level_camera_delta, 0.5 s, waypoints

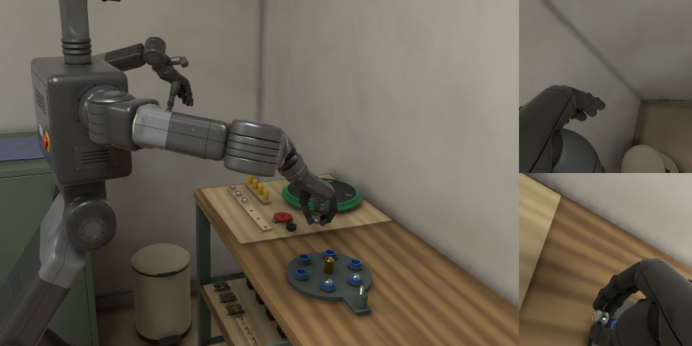R 158 578 1236, 2 100 0, 100 -2 6, 14, tips 15 32 124, 24 61 126, 6 60 125, -10 41 60, -22 41 54. L -263 444 1843, 0 100 0, -49 0 -87, 96, tips 15 12 123, 21 -106 124, 4 -106 125, -13 -107 122, -28 -104 102. Base. Camera 668, 1 35 94, 100 -3 0

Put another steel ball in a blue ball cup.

R572506411500520501487t501505499i499496499m500499500r500501499l500500500 L500500500 B500500500
